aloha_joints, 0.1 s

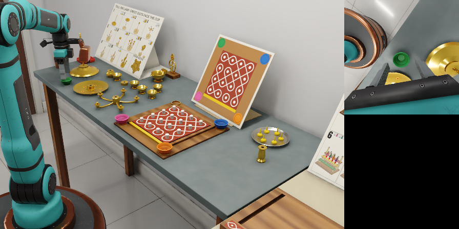R joints -56 -8 118 0 71 86, 334 410 52, 0 -1 -100, 50 87 -1, 69. Camera -83 -1249 703, 45 76 -46, 86 -51 0
[-0.984, -0.144, 2.052, -0.002, 1.238, 1.505, 0.62]

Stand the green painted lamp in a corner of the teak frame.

[-0.983, -0.143, 2.056, -0.002, 1.231, 1.504, 0.62]
